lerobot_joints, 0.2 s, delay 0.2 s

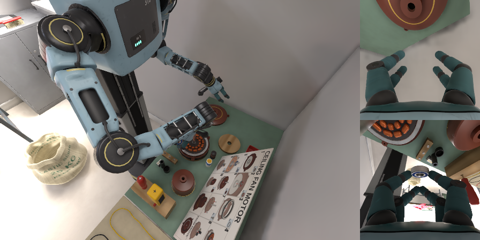R joints 48 33 -84 99 73 -97 137, 287 -132 956, -45 -15 -88, 34 -94 -2, 30, tips 19 -23 131, 19 23 131, -19 5 131, -19 -6 131. L joints -24 3 -14 115 -36 -69 -30, 383 255 932, 47 40 -78, -65 76 0, 57, tips 18 37 131, 19 -37 131, -19 -37 131, -19 37 131. Torso joints 903. Base. Camera 475 -452 1583, -28 54 -79, 90 43 -2
{"right_j1.pos": 47.6, "right_j2.pos": 33.2, "right_j3.pos": -84.0, "right_j4.pos": 98.7, "right_j5.pos": 73.4, "right_j6.pos": -97.3, "right_j7.pos": 136.6, "right_grip.pos": 26, "right_thumb_x.pos": 19.1, "right_thumb_y.pos": -22.7, "right_thumb_z.pos": 130.5, "right_index_x.pos": 18.6, "right_index_y.pos": 23.1, "right_index_z.pos": 130.6, "right_middle_x.pos": -18.6, "right_middle_y.pos": 4.6, "right_middle_z.pos": 130.5, "right_ring_x.pos": -18.6, "right_ring_y.pos": -6.5, "right_ring_z.pos": 130.7, "left_j1.pos": -24.3, "left_j2.pos": 2.7, "left_j3.pos": -14.2, "left_j4.pos": 115.0, "left_j5.pos": -36.0, "left_j6.pos": -69.4, "left_j7.pos": -29.9, "left_grip.pos": 51, "left_thumb_x.pos": 18.3, "left_thumb_y.pos": 36.7, "left_thumb_z.pos": 130.7, "left_index_x.pos": 18.6, "left_index_y.pos": -37.0, "left_index_z.pos": 130.8, "left_middle_x.pos": -18.6, "left_middle_y.pos": -36.8, "left_middle_z.pos": 131.0, "left_ring_x.pos": -18.6, "left_ring_y.pos": 36.8, "left_ring_z.pos": 130.8, "t1.pos": 902.7, "forward.pos": 0.0, "left.pos": 0.0, "turn_left.pos": 0.0}

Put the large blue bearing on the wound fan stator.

{"right_j1.pos": 46.6, "right_j2.pos": 26.1, "right_j3.pos": -74.1, "right_j4.pos": 87.1, "right_j5.pos": 84.8, "right_j6.pos": -96.4, "right_j7.pos": 154.2, "right_grip.pos": 14, "right_thumb_x.pos": 19.1, "right_thumb_y.pos": -14.9, "right_thumb_z.pos": 128.2, "right_index_x.pos": 18.6, "right_index_y.pos": 9.3, "right_index_z.pos": 126.7, "right_middle_x.pos": -18.6, "right_middle_y.pos": -9.5, "right_middle_z.pos": 123.4, "right_ring_x.pos": -18.6, "right_ring_y.pos": 7.1, "right_ring_z.pos": 124.4, "left_j1.pos": -24.3, "left_j2.pos": 2.7, "left_j3.pos": -14.2, "left_j4.pos": 115.0, "left_j5.pos": -35.9, "left_j6.pos": -69.4, "left_j7.pos": -29.9, "left_grip.pos": 51, "left_thumb_x.pos": 18.3, "left_thumb_y.pos": 36.8, "left_thumb_z.pos": 130.6, "left_index_x.pos": 18.6, "left_index_y.pos": -36.9, "left_index_z.pos": 130.3, "left_middle_x.pos": -18.6, "left_middle_y.pos": -36.7, "left_middle_z.pos": 130.5, "left_ring_x.pos": -18.6, "left_ring_y.pos": 37.0, "left_ring_z.pos": 130.8, "t1.pos": 902.7, "forward.pos": 0.0, "left.pos": 0.1, "turn_left.pos": 0.0}
